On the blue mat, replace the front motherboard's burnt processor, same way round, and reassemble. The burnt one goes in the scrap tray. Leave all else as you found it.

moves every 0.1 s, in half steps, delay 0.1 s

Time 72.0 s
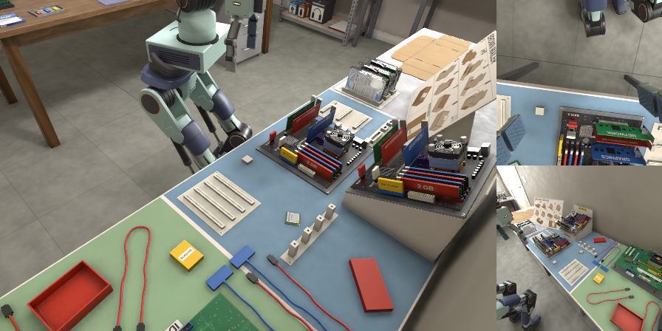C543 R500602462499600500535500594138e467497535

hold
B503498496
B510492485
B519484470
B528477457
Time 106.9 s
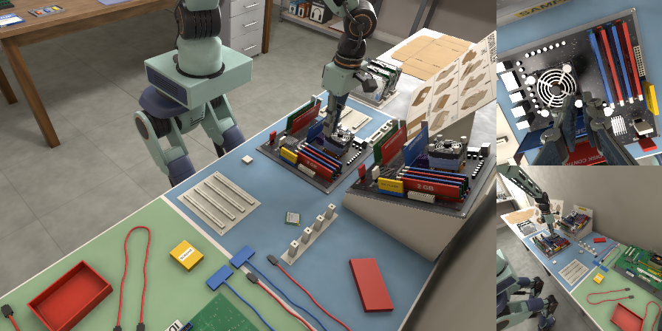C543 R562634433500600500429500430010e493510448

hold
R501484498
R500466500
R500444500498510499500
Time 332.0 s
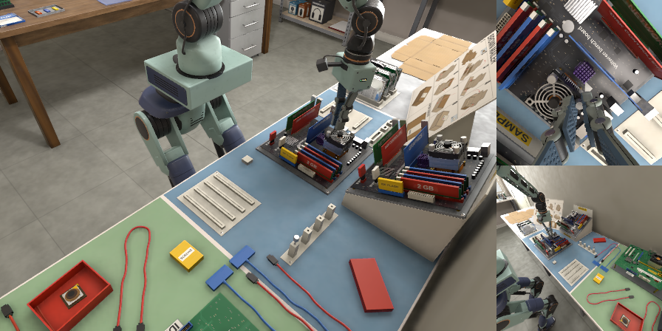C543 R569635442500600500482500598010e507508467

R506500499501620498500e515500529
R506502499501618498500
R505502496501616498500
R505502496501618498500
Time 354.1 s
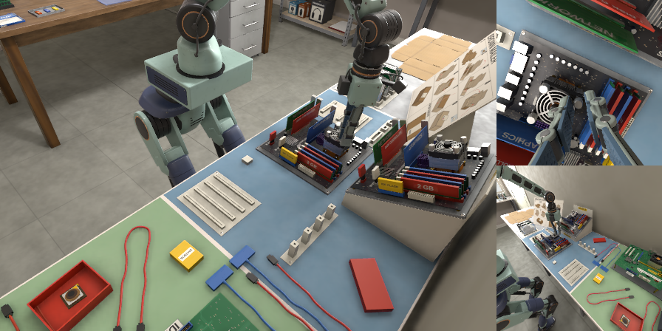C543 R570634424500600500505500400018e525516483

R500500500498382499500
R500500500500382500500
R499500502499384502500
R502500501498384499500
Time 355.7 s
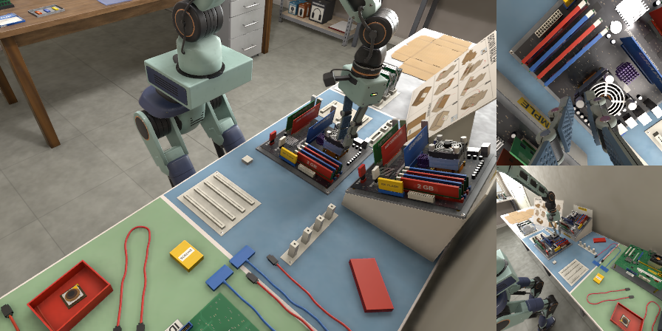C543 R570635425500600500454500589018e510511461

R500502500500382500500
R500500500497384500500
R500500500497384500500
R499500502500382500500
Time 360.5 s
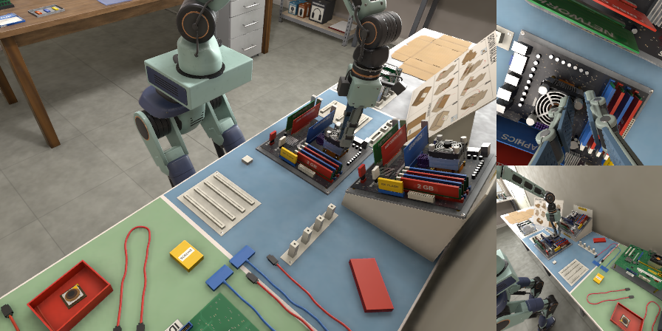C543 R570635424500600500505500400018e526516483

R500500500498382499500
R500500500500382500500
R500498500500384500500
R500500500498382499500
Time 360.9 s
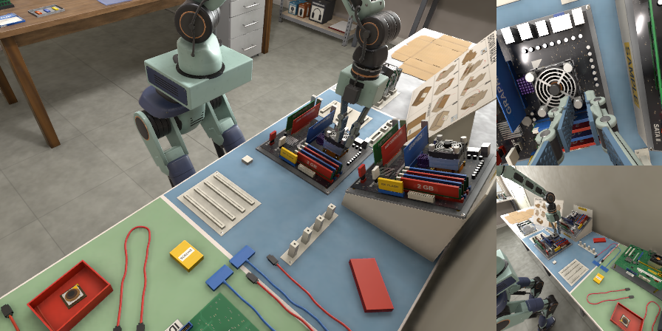C543 R570635425500600500580500441018e521514476

R500500500498382499500
R499500502499382502500
R500500500499382502500
R500500500500384500500
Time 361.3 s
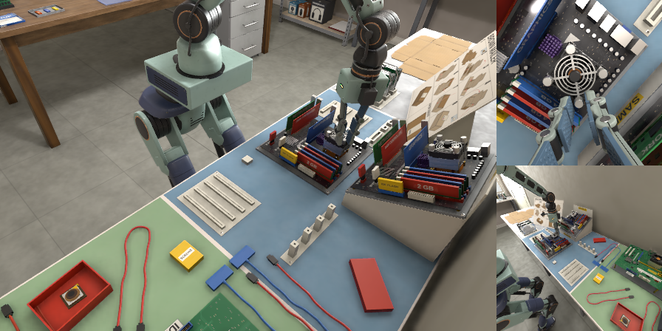C543 R570635425500600500599500515018e517512471

R500498500500382500500
R500500500500380500500
R500500500500382500500
R500500500500382500500
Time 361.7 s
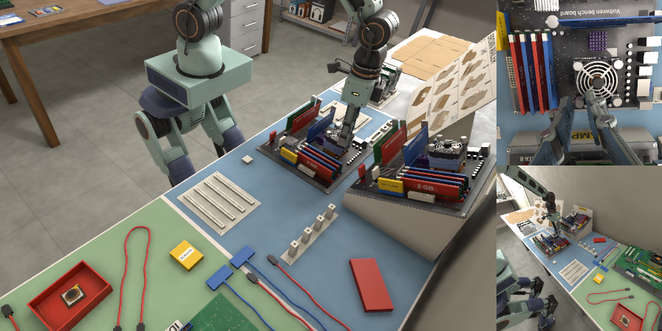C543 R570635425500600500540500592018e513511465

R500500500498384499500
R500500500498382499500e488500483
R500500500499384502500
R500500500499382502500
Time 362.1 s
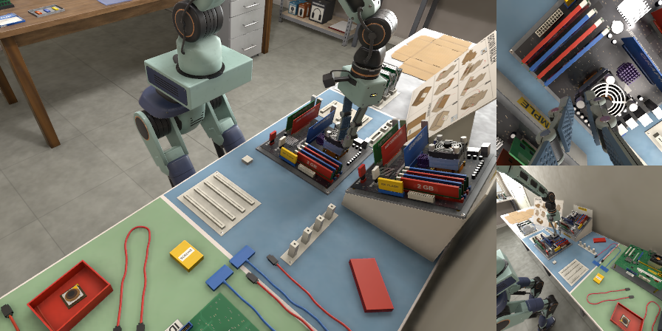C543 R570635425500600500454500589018e510511460

R500500500500384500500
R500500500500382500500
R500500500499382502500
R500500500499382502500
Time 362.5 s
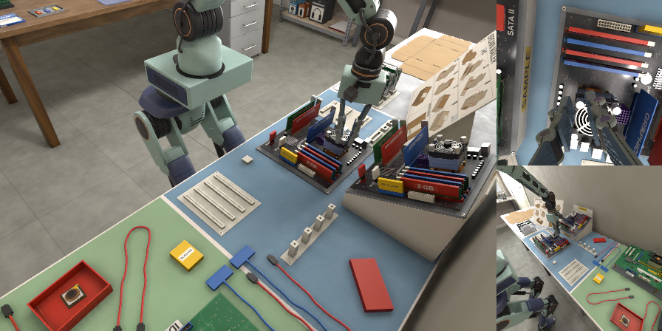C543 R571635425500600500402500520018e507512455

R499500502500382500500
R500502500500382500500
R500502500500396500500
R500500500500414500482
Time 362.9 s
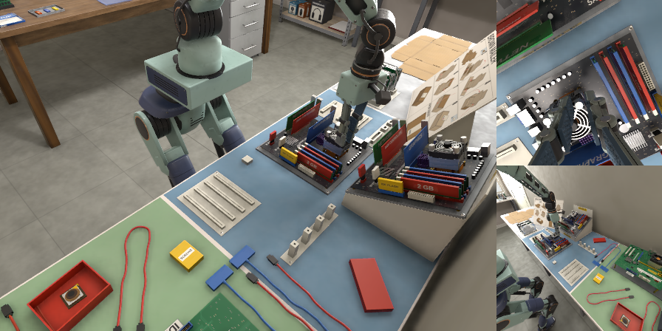C543 R571635425500600500422500437018e503513449

R500500500500464500500
R500500500500516500500
R498500499500568500500
R500500500500602500500
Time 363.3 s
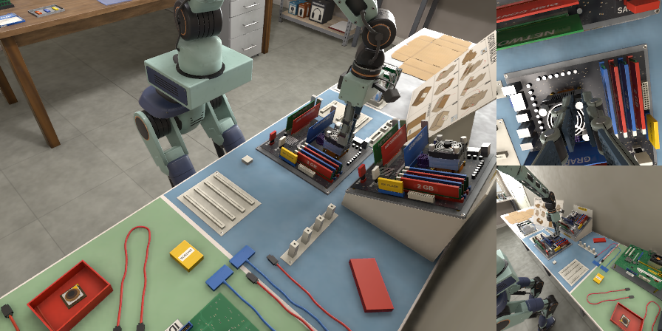C543 R571635425500600500431500428011e502514447

R500500500500616500500
R500500500501618498500
R500500500501616498500
R500500500500616500500
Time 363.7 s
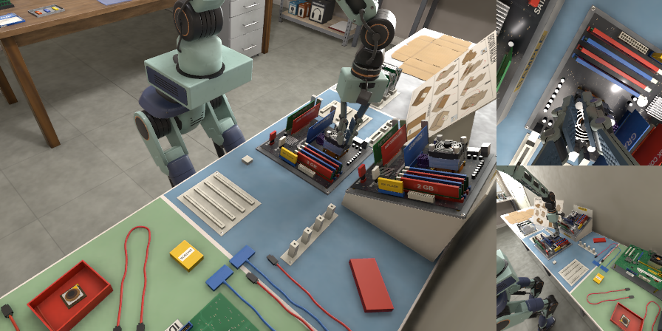C543 R570635425500600500400500506010e505513452

R501500498500618500500
R503500500501620498500
R503500500501616498500
R503500500500618500500
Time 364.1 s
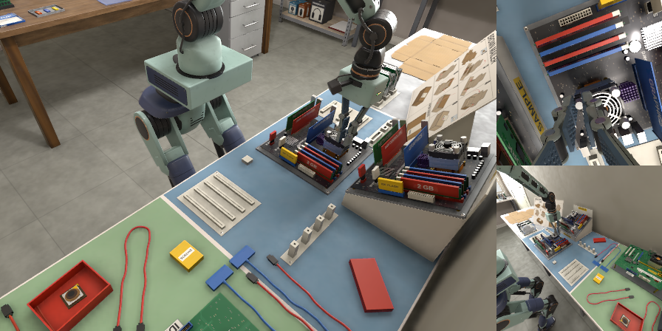C543 R570636425500600500443500582010e508512458

R503500500500616500500
R504500498501616498500e518500529
R504500498501618498500
R504500498500616500500
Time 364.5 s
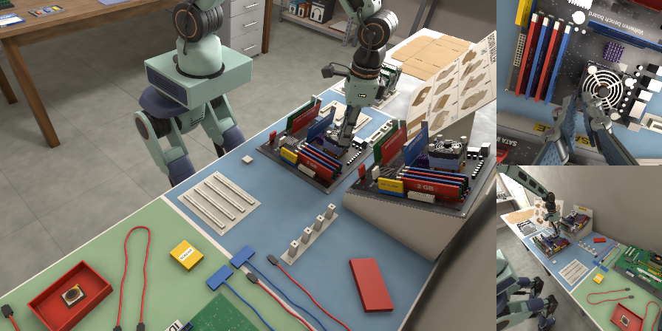C543 R570636425500600500528500596010e512511464

R502500497500616500500
R502500497501618498500
R502500497501620498500
R502500497500618500500
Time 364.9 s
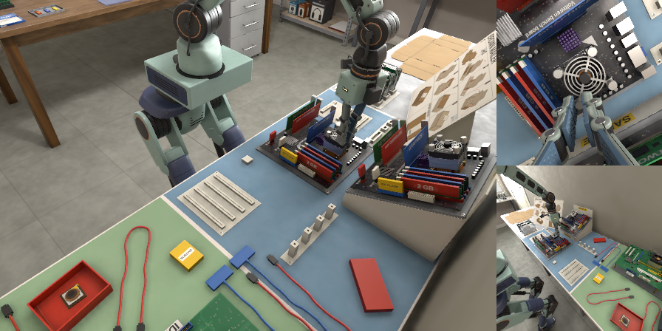C543 R570636425500600500592500539010e515512469

R502500497500618500500
R501500496500618500500
R501500496500618500500
R501500496500620500500
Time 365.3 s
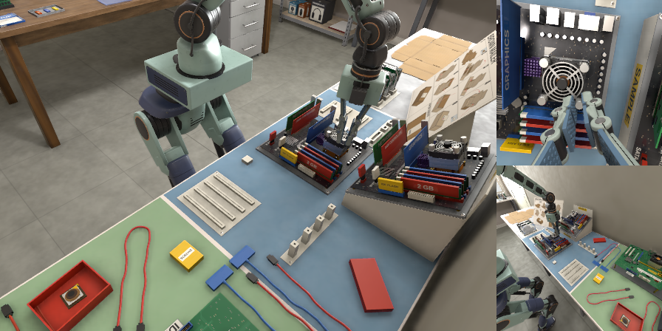C543 R570635425500600500588500453010e519513474

R501500496500618500500e526512532
R500500497502618501500
R500500497502616501500
R500500497502616501500
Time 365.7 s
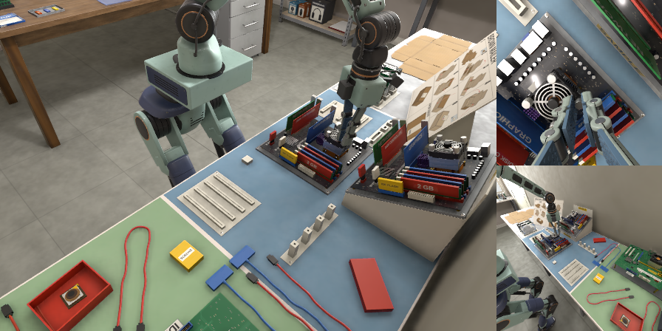C543 R570635425500600500518500402010e524515481

R500500497500604503500
R500500497499590502500
R500500497500554500500
hold
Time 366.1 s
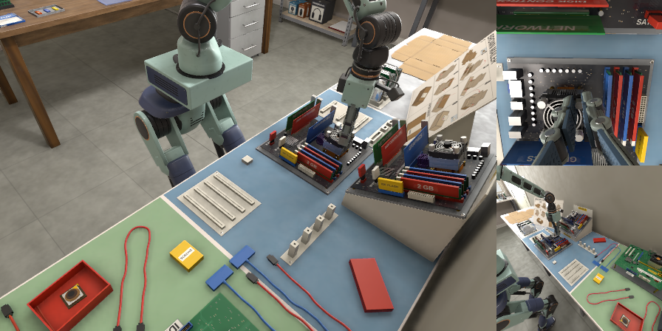C543 R570635425500600500449500414010e528518486

hold
R500500500499484502510
R500500500499464502508
R500500500500430500500
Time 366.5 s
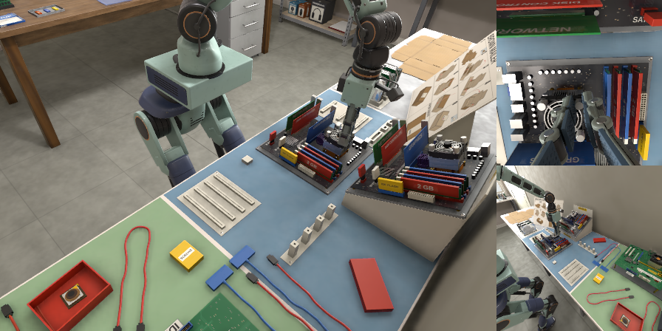C543 R570635425500600500453500412016e529518486

R498500499498398499500
R500500500498386499500
R499500502500382500500
R500500500500382500500
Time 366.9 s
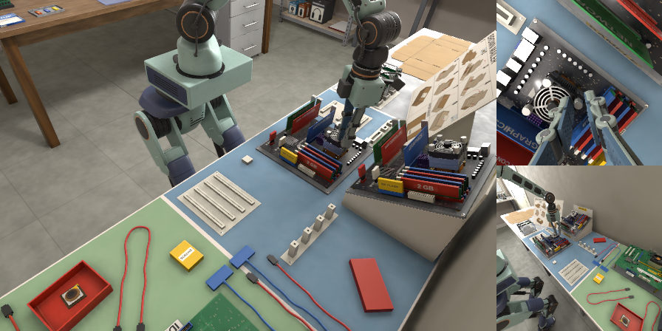C543 R570635425500600500526500404018e525516481

R500500500500382500500
R500500500498380499500
R500500500498382499500
R500500500500382500500
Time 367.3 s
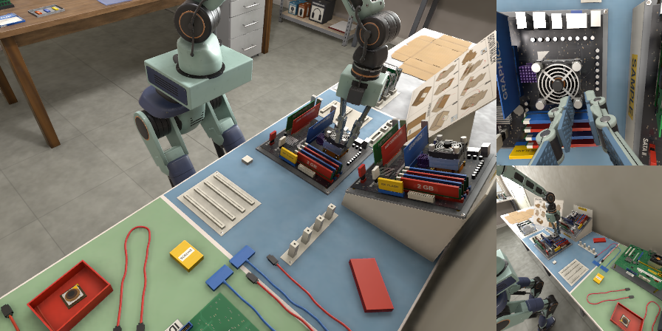C543 R570636425500600500592500460018e520513475

R500500500500382500500
R500500500500382500500
R500500500500382500500
R500498500498382499500
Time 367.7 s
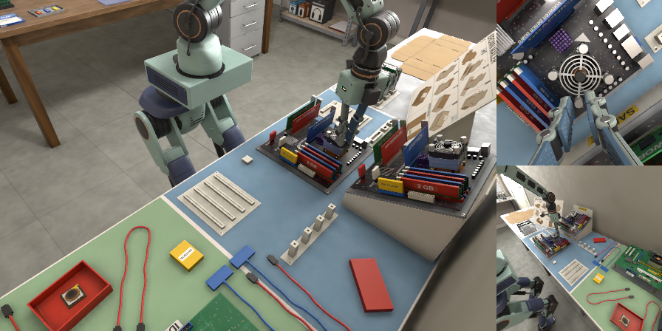C543 R570636425500600500589500546018e516512469

R500498500498382499500
R500500500499382502500
R500502500499382502500
R500502500500384500500
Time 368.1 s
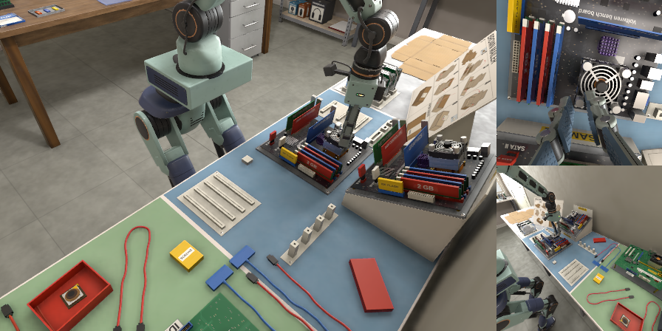C543 R571636425500600500520500598018e512511464

R500498500500382500500
R500500500500382500500e488500483
R500500500500380500500
R499500502499382502500
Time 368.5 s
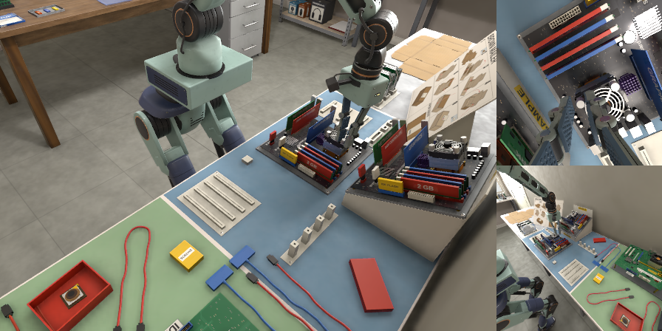C543 R571636425500600500436500577018e509512459

R500500500497382500500
R500500500500382500500
R500500500500382500500
R500502500500384500500
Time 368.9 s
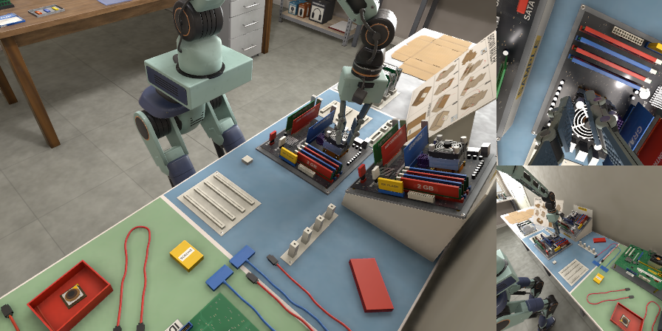C543 R571635425500600500400500498018e506512454

R499502502500384500500
R498500499500394500500
R500500500500416500482
R500500500500464500500
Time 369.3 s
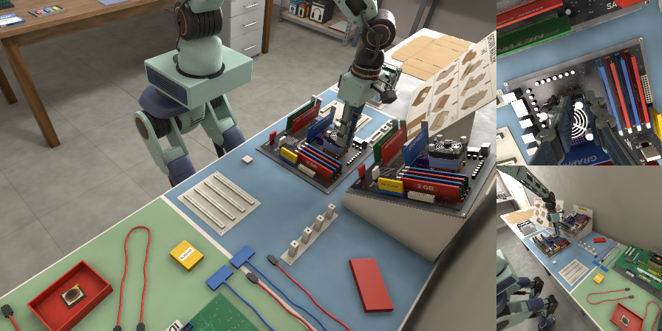C543 R570635425500600500434500425018e502514447

R500500500500516500500
R498500499500566500500
R500500500500602500500
R500498500500616500500
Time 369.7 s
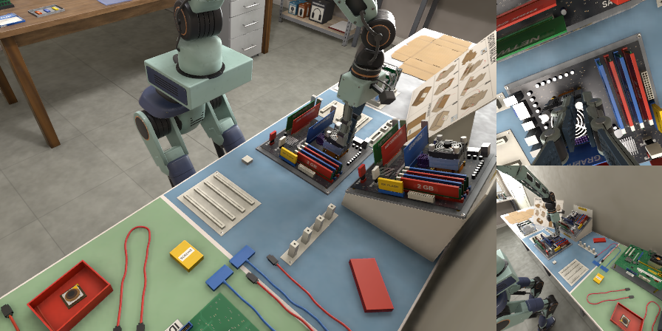C543 R571636425500600500418500442010e502514448

R500498500500620500500
R500498500500618500500
R500498500501616498500
R501498498501618498500
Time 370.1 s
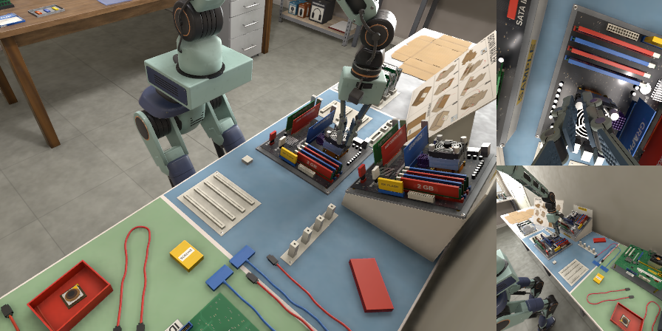C543 R570636425500600500404500527010e506512454

R501498498500620500500
R503498500500616500500
R503498500500618500500
R503498500500618500500
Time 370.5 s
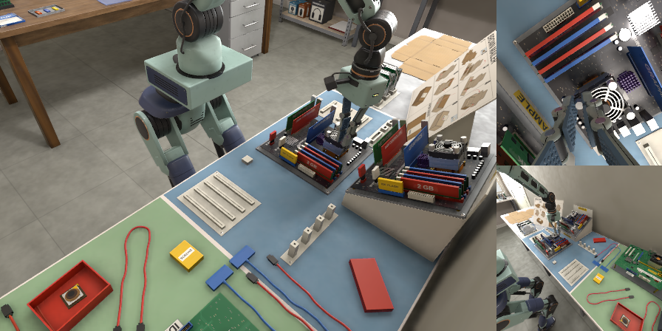C543 R570636425500600500461500592010e509512459

R504498498501618498500
R502498497501618498500e518500529
R502498497501618498500
R502498497500618500500
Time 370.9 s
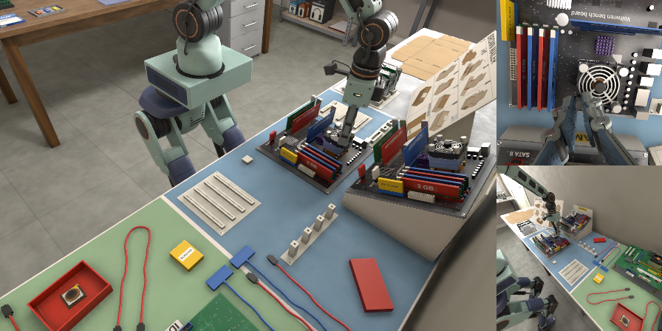C543 R570636425500600500547500588010e513511465

R502498497500620500500
R502498497500618500500
R502498497500618500500
R501498496500618500500
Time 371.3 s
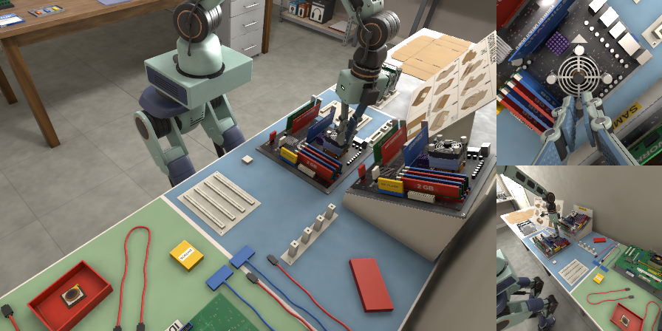C543 R570636425499600500598500518010e517512470

R501498496500618500500
R501498496500618500500
R501498496500620500500
R501498496500618500500
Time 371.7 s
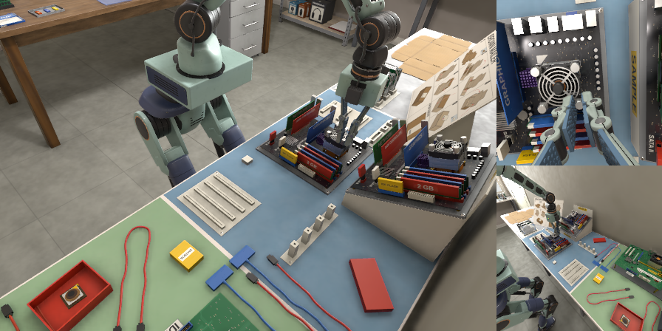C543 R570636425500600501582500443010e520513476

R500500497500618500500
R500500497500618500500e526516535
R500500497502618501500
R500500497502608501500
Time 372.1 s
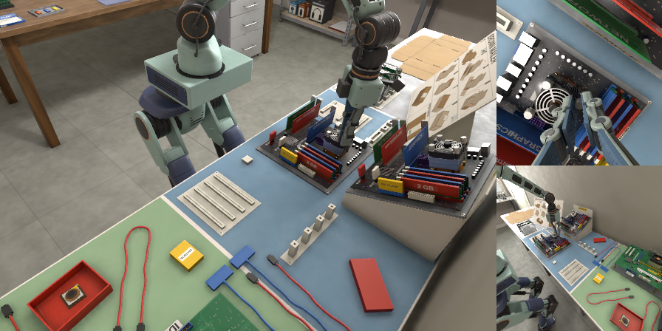C543 R570636425501600500497500400010e525516482

R500500497500590503500
R498500499499554502500
hold
R498500499
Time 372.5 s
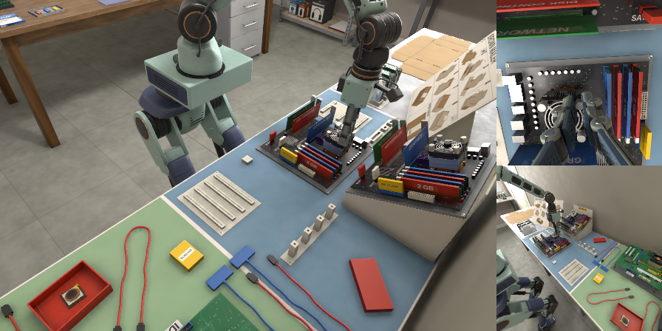C543 R570635425500600500447500415010e529519487

hold
R498500499500504500500
R498500499500522500500
R498500499500538500500
R498500499500528500500
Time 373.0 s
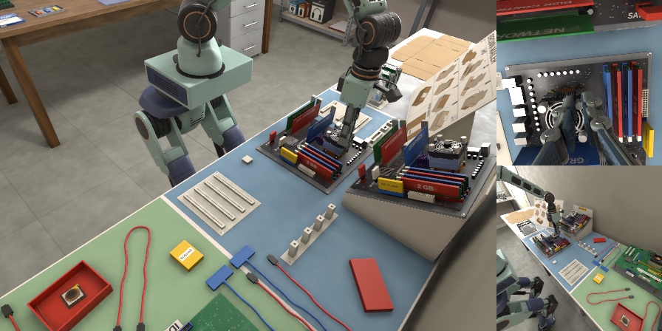C543 R570635425500600500441500419010e529519487

hold
hold
R500500500500488500510
R500500500500468500508
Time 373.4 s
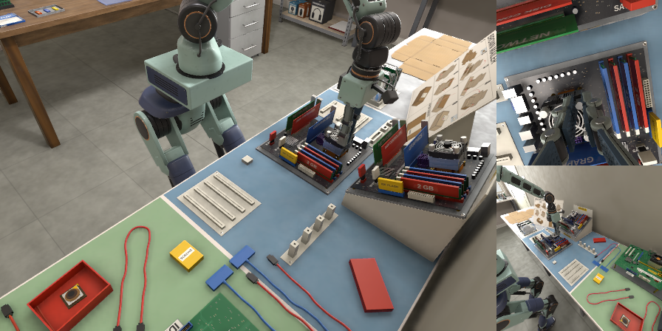C543 R570635425500600500432500426010e530520488

R500500500500432500500
R500500500500402500500
R500498500500388500500
R502498501498386499500
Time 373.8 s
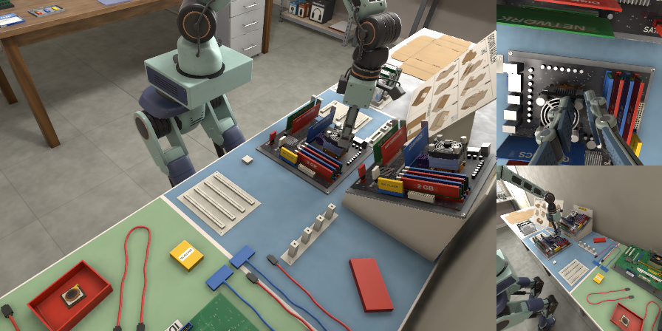C543 R570636424500600500473500404018e527517484

R502500501498388499500
R500500500498388499500
R500500500500386500500
R500498500500386500500
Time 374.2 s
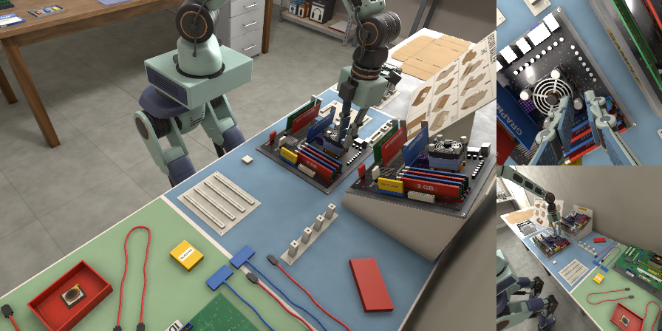C543 R570636425500600500556500417018e522514478

R500500500500396500500
R500500500500416500482
R500500500500462500500
R500500500500512500500
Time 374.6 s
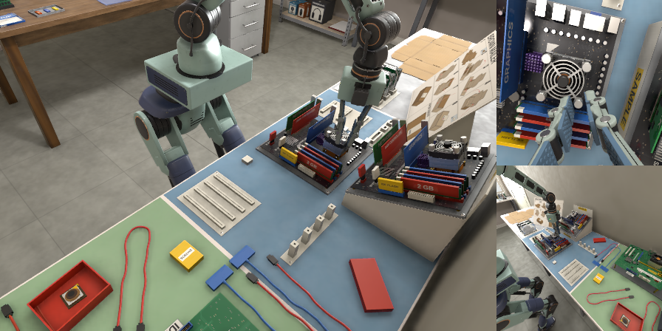C543 R570636425500600500598500478017e519513473

R503500500500560500500
R502500501500590500500
R502500501500604500500
R503500500500608500500
